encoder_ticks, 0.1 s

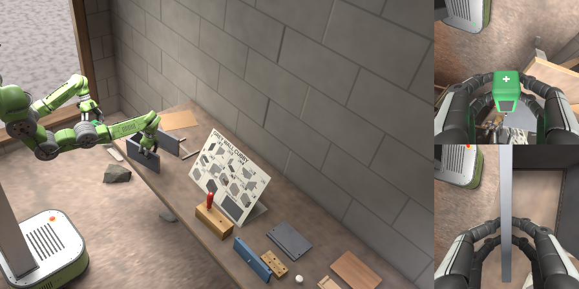R joints 15 22 58 16 51 -124 13, 601 -308 903, -2 14 -99, 96 27 2, 8, tips 18 -12 146, 18 11 146, -18 11 146, -18 -13 146. L joints -1 -5 46 72 85 -140 -97, 500 65 896, 0 -49 -87, 96 25 -14, 35, tips 19 24 146, 18 -27 145, -18 -26 145, -18 25 146. Torso joints 716. Base. Camera -189 -1561 2340, 53 51 -67, 74 -66 8
2224,2301,2713,2230,2624,637,2195,8,18,-12,146,18,11,146,-18,11,146,-18,-13,146,2035,1986,2576,2866,3018,456,946,35,19,24,146,18,-27,145,-18,-26,145,-18,25,146,716,0,0,2048

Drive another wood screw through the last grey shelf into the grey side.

2222,2298,2715,2232,2622,636,2193,0,18,22,123,18,-35,108,-18,-35,108,-18,34,109,2037,1984,2577,2867,3021,456,945,20,20,-13,127,16,23,116,-20,25,112,-20,-24,116,716,0,0,2048
